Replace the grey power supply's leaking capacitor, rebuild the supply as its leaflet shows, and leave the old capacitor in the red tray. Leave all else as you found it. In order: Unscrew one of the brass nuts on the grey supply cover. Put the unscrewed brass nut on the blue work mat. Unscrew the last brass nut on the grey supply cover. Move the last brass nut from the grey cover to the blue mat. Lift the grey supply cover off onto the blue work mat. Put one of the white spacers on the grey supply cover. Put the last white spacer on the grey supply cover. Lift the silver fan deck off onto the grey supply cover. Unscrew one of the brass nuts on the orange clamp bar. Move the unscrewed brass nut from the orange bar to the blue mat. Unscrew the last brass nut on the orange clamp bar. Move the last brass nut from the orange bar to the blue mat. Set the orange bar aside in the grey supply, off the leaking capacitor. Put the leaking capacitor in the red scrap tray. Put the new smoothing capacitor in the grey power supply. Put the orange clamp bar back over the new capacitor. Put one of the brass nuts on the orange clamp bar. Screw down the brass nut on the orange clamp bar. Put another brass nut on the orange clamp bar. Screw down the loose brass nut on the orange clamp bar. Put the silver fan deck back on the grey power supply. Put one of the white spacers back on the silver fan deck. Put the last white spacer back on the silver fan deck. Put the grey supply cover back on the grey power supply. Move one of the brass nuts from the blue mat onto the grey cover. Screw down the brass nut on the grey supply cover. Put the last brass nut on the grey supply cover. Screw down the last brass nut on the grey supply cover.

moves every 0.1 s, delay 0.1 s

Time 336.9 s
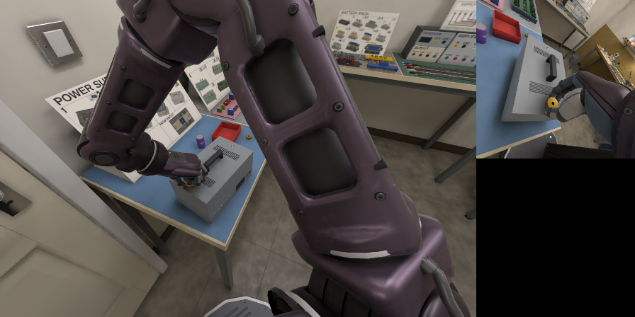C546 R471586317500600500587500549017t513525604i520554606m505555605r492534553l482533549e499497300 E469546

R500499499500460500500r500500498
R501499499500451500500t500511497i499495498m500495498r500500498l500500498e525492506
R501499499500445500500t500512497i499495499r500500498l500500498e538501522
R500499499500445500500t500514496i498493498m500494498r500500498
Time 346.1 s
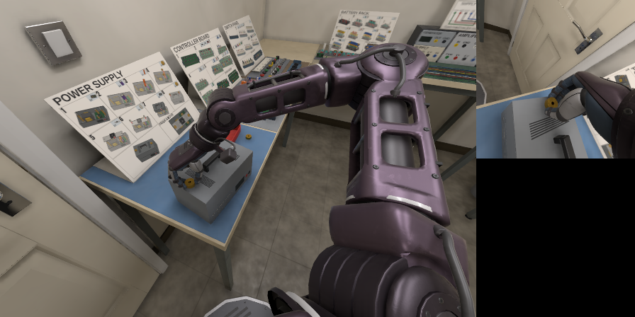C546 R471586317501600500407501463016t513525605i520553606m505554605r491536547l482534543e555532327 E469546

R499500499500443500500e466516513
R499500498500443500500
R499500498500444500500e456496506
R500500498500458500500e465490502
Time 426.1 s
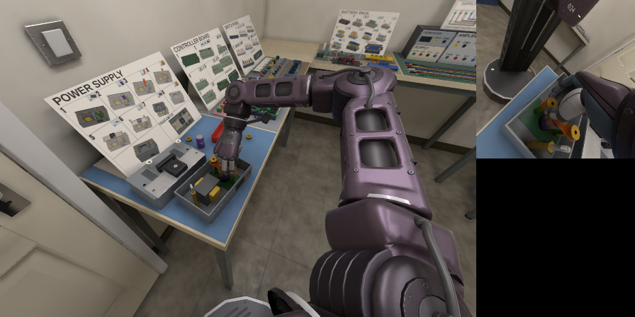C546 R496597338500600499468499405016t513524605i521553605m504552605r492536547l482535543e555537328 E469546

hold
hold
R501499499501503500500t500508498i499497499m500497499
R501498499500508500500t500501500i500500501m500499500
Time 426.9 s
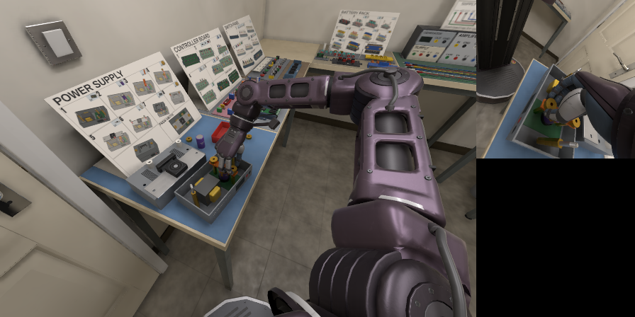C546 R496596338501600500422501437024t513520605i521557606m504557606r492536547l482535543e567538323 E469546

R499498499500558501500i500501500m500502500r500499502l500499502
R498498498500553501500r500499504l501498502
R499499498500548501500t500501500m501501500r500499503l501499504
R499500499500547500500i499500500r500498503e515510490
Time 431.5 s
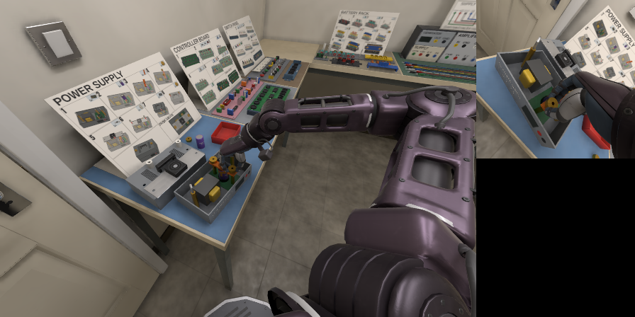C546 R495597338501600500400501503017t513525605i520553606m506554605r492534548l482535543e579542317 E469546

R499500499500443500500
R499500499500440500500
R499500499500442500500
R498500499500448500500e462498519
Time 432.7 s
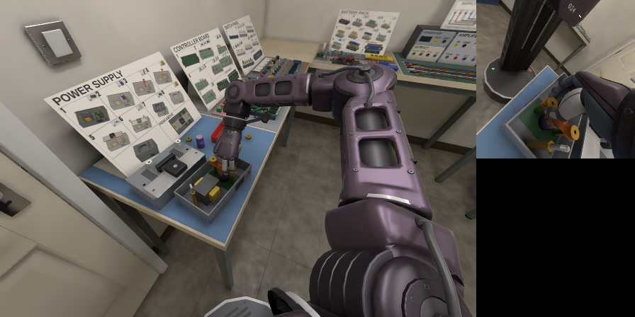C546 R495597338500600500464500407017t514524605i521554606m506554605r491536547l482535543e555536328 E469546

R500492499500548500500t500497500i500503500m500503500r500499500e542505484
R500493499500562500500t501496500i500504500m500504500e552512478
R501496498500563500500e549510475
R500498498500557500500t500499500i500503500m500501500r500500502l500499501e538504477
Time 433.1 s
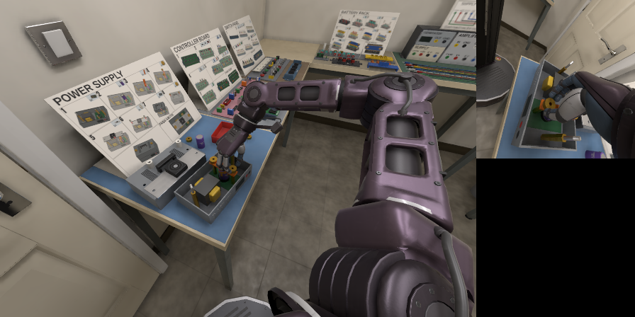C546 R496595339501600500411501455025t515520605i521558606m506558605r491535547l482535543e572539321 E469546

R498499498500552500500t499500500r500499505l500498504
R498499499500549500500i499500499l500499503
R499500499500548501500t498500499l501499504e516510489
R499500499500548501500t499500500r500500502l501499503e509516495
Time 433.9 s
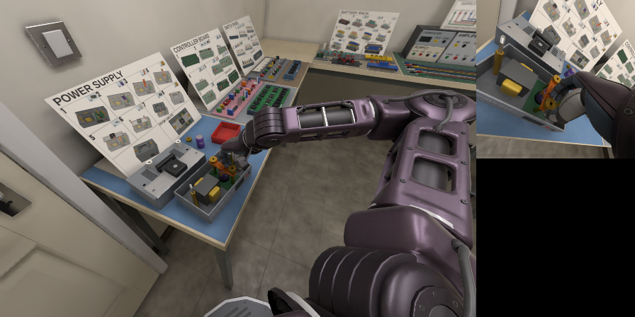C546 R496595338501600499439501580025t513520605i520558605m506558605r492534554l482532549e577541318 E469546

R497500500500561500500e444460524
R497501500500560500500e427433515
R500501501501561499500e417426503
R502502501501562498500e419443495
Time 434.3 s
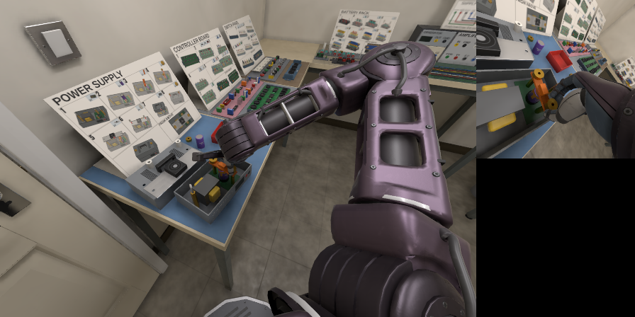C546 R495596338499600499516501599025t513520605i520558605m506558605r492534555l482533550e551521324 E469546

R502505500500561498500m499500500e425462492
R501503500500541499500e451478492
R500501500
R500499500500504500500
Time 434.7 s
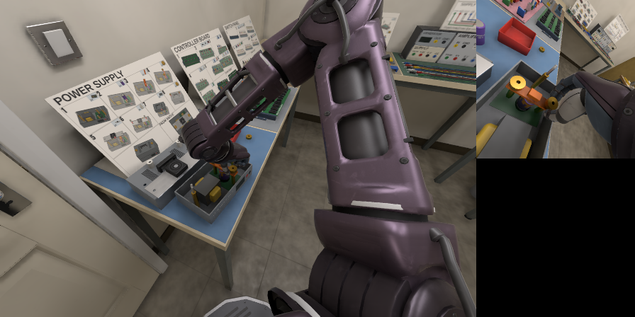C546 R496597338500600500567500574025t513520605i520558605m505558605r492534555l482533550e532510322 E469546

hold
hold
Rt500506499i500496500m501496500
R499500499500499500500e497495497
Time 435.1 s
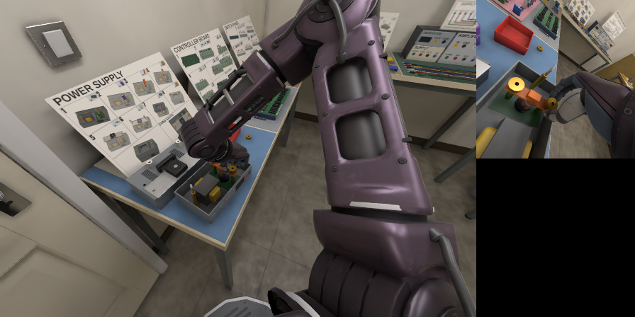C546 R496597338500600500567500574024t513521605i520558605m505557605r492534555l482533550e531510322 E469546

R500500499500498500500m500496500
Rt500499500i500496500m500501500
R500499499500498500500t500502499i500499500m500498499
R500499499500496500500t500508498i500497499m500496498r500500499l500500499
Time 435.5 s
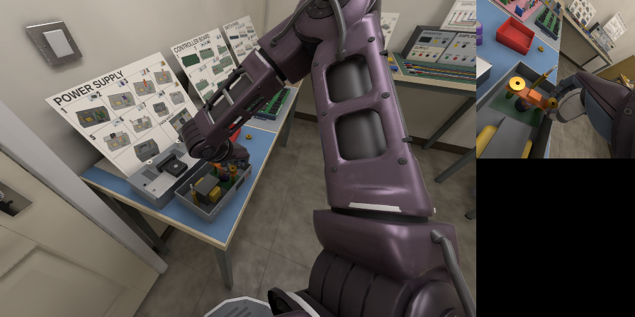C546 R496597339500600500566500576020t513522604i520555605m505556605r492534555l482533550e531509321 E469546

R500499498501487500500t501513497i499496499m500494498r500500497l501500498
R500500498501475500500t500510498i499497499m500496499
R500499499500459500500l501500498e539509502
R500499499500448500500t499509498i500496499m500495499r500500498l501500498e560521504
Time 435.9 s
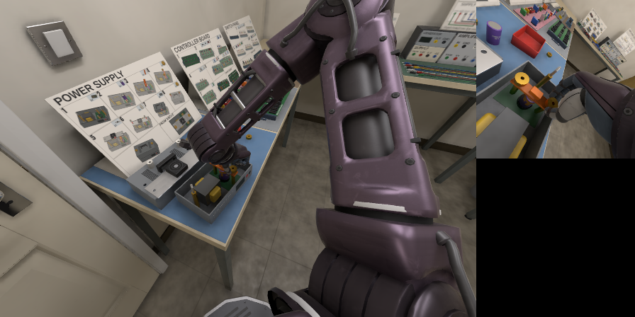C546 R496597338500600500546500589018t514524604i520555605m505555605r492534553l483533548e534509321 E469546

R500500499500441500500t499511497i500495498r500500498e574531501
R500500499500439500500t499513496i499494498m500494498r500500498l500500498e579542495
R499500499500441500500r500500498l500500498e577551489
R499500499500444501500i499495499r500500498e564554485
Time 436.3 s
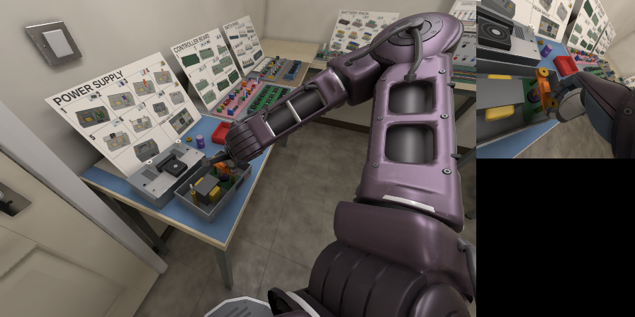C546 R495597338501600499461501592017t514525604i520554605m506554605r492533550l483533546e566525320 E469546

R500500499500447501500r500501498l500501498e548543483
R500500500500450501500e531529486
R500500500500453500500e517522492
R499500500500453500500e509522498
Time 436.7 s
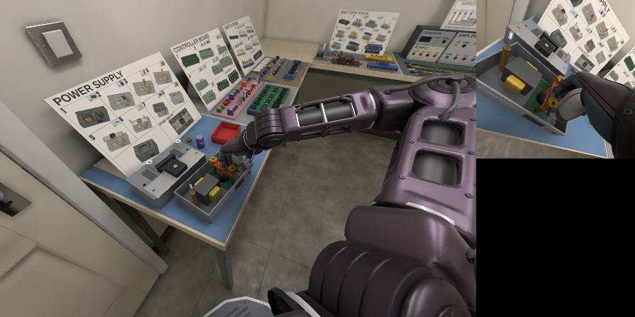C546 R495597338501600499415501553017t514525604i520554605m506555605r492534549l482534544e578536316 E469546

R499500500500453501500t498512496m499493497r500501499l500501499
R500500500500451501500
R499500500501448501500
R499500500500445500500
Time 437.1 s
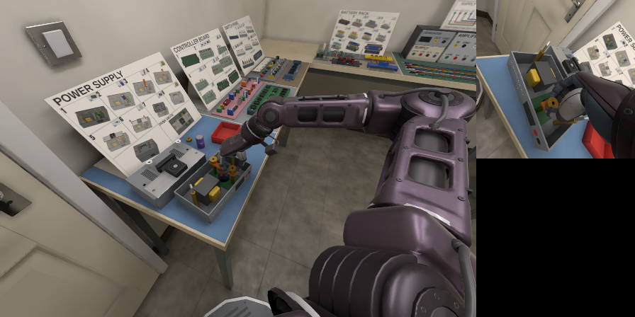C546 R496597338501600500402501482017t514525604i520555605m505554605r492535548l482535543e577542318 E469546

R499499499500441500500i499494498r499501499
R498499499500443500500e460498522
R498500499500449501500
R498500499500456500500e463489514
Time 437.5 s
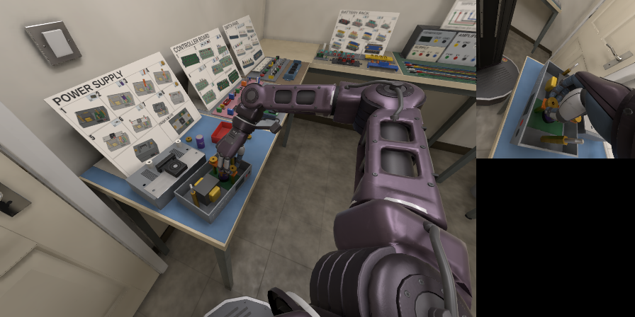C546 R495597338500600500440500420017t513525604i520554605m505554605r491536547l482535543e563542326 E469546

R499500498500466500500e466478509
R499499499501481499500
R500499499501493499500m501496499
hold
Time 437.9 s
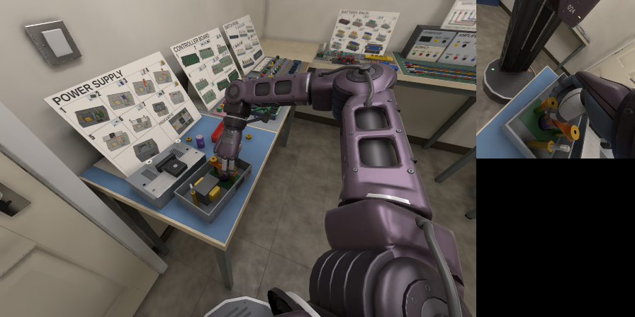C546 R495597338499600499468499405017t513524604i520554605m505553604r491536547l482535543e554536328 E469546

hold
Rt498508498i500497499m500497499
hold
hold
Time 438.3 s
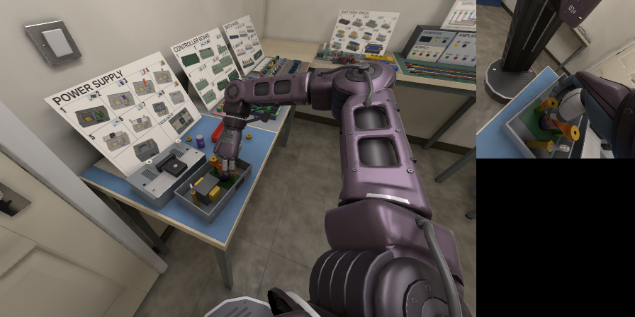C546 R496597338500600500468500405018t512524604i520554605m505554605r491536547l482535543e554536328 E469546

hold
hold
R500499498500502500500t500505499i499498500m500498499
R500499498500508500500t500501500i500499500m500499500
R500495499500528500500t500498500i500502500m500502500
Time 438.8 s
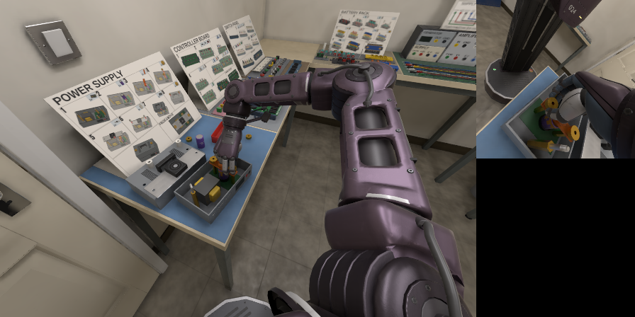C546 R496597338500600500466500406018t512524604i520554605m505554605r491536547l482535543e555536328 E469546

R500492499501549499500m500502500
R501493499501561500500i500502500e551509478
R500496498500563500500e549515476
R499498499500560501500t500499500m500502500r500498502l500499502
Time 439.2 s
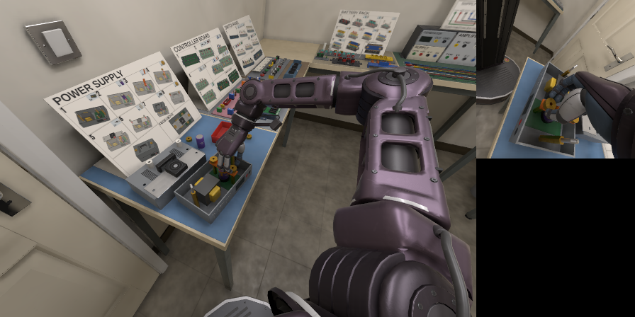C546 R496595339501600501416501446022t512522604i520557605m505556605r491536547l482535543e572539321 E469546

R499499499500554501500r501497503l501498502
R499499498500551501500i500501500r500499505l500499504
R499500498499549501500r500500504e513507490
R499499499500548500500t501499500r500500503l500500502e508512496
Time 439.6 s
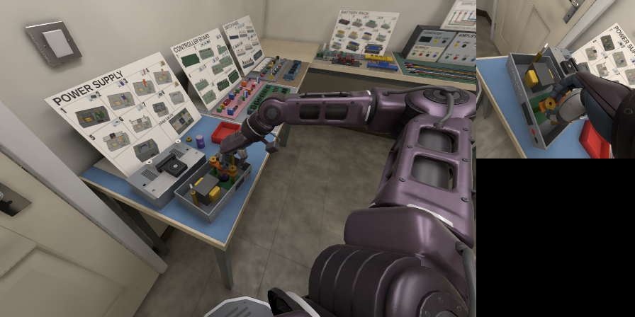C546 R496595338501600500401500517024t512521604i520557605m505558605r492534551l482533546e581541315 E469546

R499500500500551500500l500500501
R499500501500554500500r500500502l500500501
R498499500500558500500r500500502l500500501
R497499500500561500500l501500501e456474525
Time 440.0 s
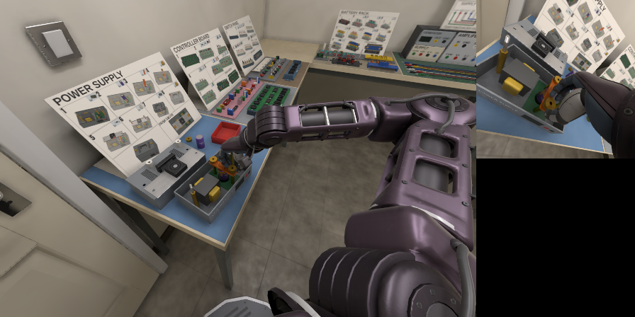C546 R496595338501600499435501576025t513521604i520558605m505558605r492534553l481533548e576542318 E469546

R496500499500563500500r500500502l501500501e436446523
R498501500501562499500l500500501e421426513
R501502501501562498500l500500501e417429501
R503503501501563498500l500500501e415442491
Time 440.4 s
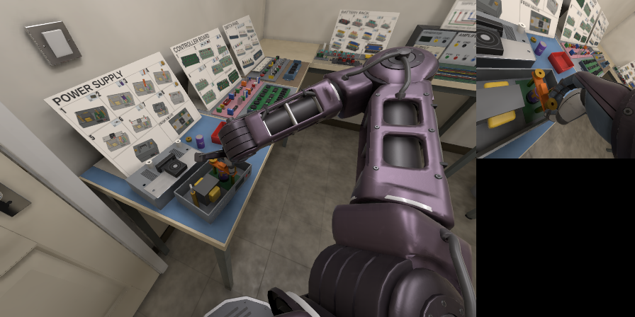C546 R495596337499600498501502600025t513521604i520558605m505559605r492534555l482533549e557525324 E469546

R502504501501556499500e429463489
R500502501501534499500e459482492
hold
hold
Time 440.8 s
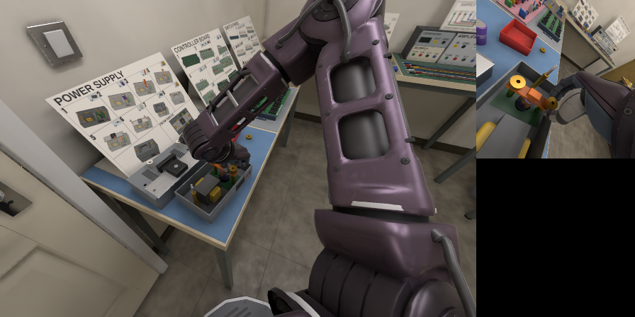C546 R496597338500600500566500575025t513521604i520558605m505559605r492534556l482533550e531510321 E469546

R500499499500501500500
hold
hold
R500499499500499500500t500502500i500498500m500497500
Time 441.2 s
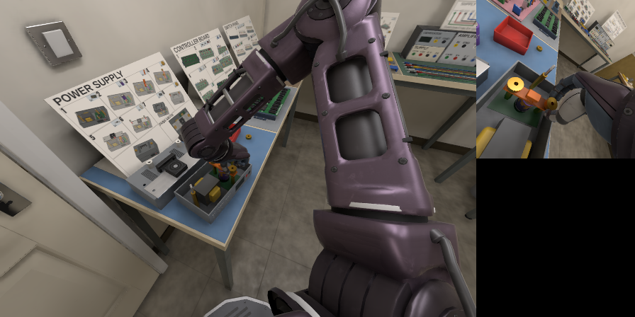C546 R496597338500600500567500574025t513521604i520558605m505559605r492534556l482533550e531510321 E469546

Rt500504500i500496500m500495500
R500499499500498500500
Rt500499500i499496500m500495500
R499500499500498500500i499496500m500495500
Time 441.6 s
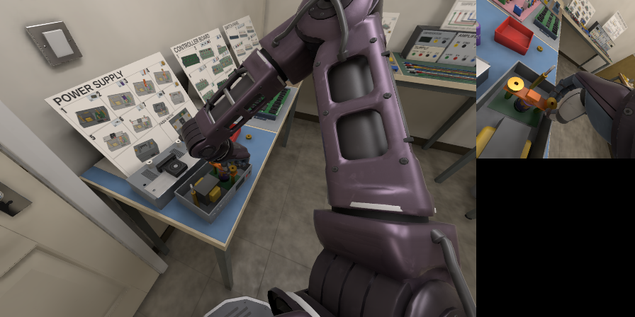C546 R496597338500600500566500575020t513522604i520555605m505555605r492534556l482533550e531509321 E469546

R500500499500497500500t500503500i499499500m500499500
R499500499500487500500t500509498i499497499m500497498r500500498l500500499
R499500498500474500500t501514497i499495498m500495497l501500498
R500500499500459500500t501514496i499494498m500494497r500500497e537507501
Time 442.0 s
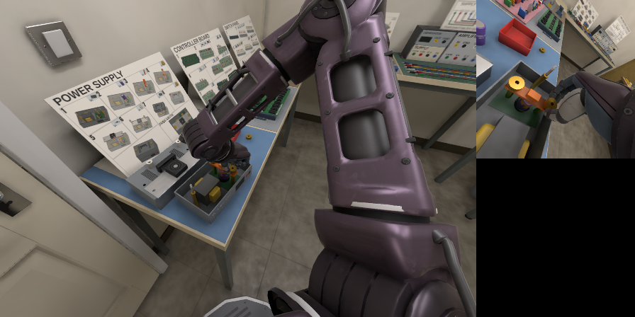C546 R496597338500600500557500582018t513523604i519554605m505553605r492534555l482533549e535509321 E469546

R500500499500448500500i499493498m500493497l501500498e557518502
R500499499500441500500r500500498l500500498e572529499
R499499498500440501500r500500498e579543494
R499499498501441501500t499513497r500500498l500500498e576553489
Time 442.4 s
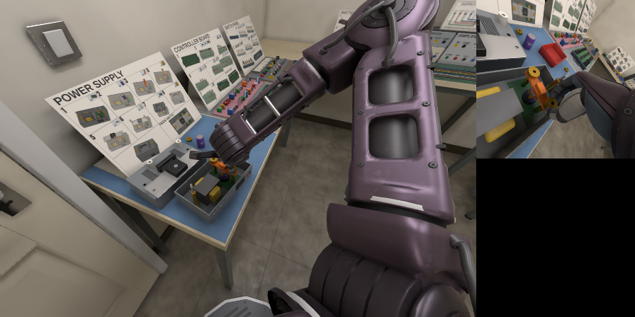C546 R496597338501600499489501599017t514524604i519554605m505553605r492533552l482533547e560519321 E469546

R499500498501444501500e565554485
R500500499501447500500t500512497r500500498l500501498
R500500499500451500500e530528486
R500500499500453500500e517525492
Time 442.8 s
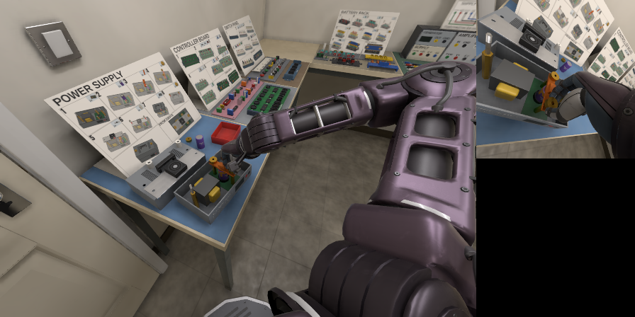C546 R496597338501600500424501565017t513525604i519554605m505554605r492533550l482534545e578535315 E469546

R500500499499454500500m499492497r500501498l500501499e509524498
R500500499500454500500e499518504
R500500499499451501500e492515509
R500500499499446501500
